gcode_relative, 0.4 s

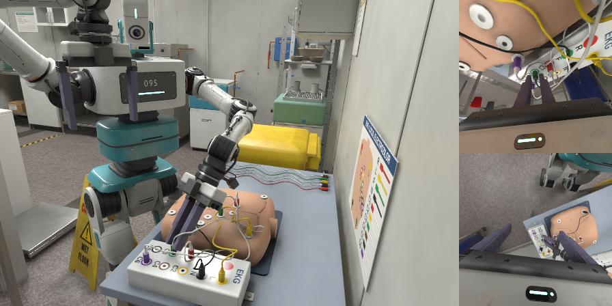R 371 -239 373, 0 0 -100, 0 100 0, 128. L 523 -158 82, 0 -58 -82, 100 1 0, 20. Base. Camera 1048 -482 538, -68 65 -34, 68 73 3

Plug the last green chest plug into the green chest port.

T2 G91 G1 X0.1 Y-6.8 Z13.2 A0.0 B0.0 C0.0 S20.4
